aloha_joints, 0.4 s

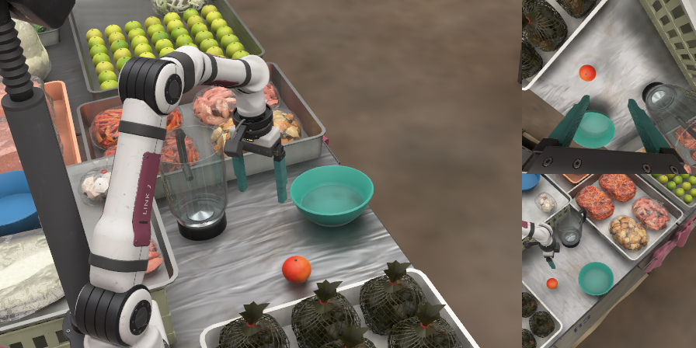R joints -47 29 91 -17 66 -15, 298 328 177, 2 5 -100, -68 73 2, 72. Camera 35 -783 1000, 19 80 -57, 95 -29 -10
[-0.822, 0.514, 1.590, -0.290, 1.153, -0.256, 0.90]

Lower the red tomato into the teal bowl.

[-0.690, 0.597, 1.703, -0.249, 0.973, -0.313, 0.90]
